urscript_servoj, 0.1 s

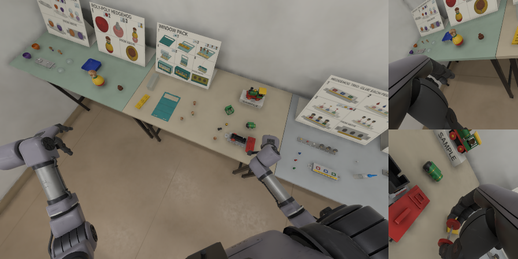R joints -29 19 107 -26 -66 51, 264 -466 73, -21 -28 -94, 79 -61 0, 38, tips 15 19 124, 23 73 125, 5 73 125, -12 41 57, -27 39 52. L joints 24 24 90 24 -77 0, 592 424 250, 0 0 -100, -100 0 0, 96, tips 15 12 123, 26 -105 124, 5 -106 125, -16 -106 122, -40 -102 103. Torso joints 595. Base. Camera 212 -20 882, 34 -13 -93, -36 -93 0
servoj([-0.5111, 0.3238, 1.8643, -0.4575, -1.1434, 0.8833]) # right
rq_move(154) # right
set_thumb([0.015, 0.019, 0.124]) # right
set_index([0.023, 0.073, 0.125]) # right
set_middle([0.005, 0.073, 0.125]) # right
set_ring([-0.012, 0.041, 0.057]) # right
set_little([-0.027, 0.039, 0.052]) # right
servoj([0.4188, 0.4261, 1.5767, 0.4251, -1.3493, 0.0024]) # left
rq_move(0) # left
set_thumb([0.015, 0.012, 0.123]) # left
set_index([0.026, -0.105, 0.124]) # left
set_middle([0.005, -0.106, 0.125]) # left
set_ring([-0.016, -0.106, 0.122]) # left
set_little([-0.040, -0.102, 0.103]) # left
set_torso([0.595])
set_base([0.000, 0.000, 0.0000])

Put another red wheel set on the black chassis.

servoj([-0.4408, 0.2662, 1.8943, -0.4058, -1.1582, 0.8917]) # right
rq_move(194) # right
set_thumb([0.018, 0.045, 0.117]) # right
set_index([0.022, 0.060, 0.122]) # right
set_middle([0.005, 0.060, 0.121]) # right
set_ring([-0.012, 0.042, 0.056]) # right
set_base([0.000, 0.000, -0.0001])
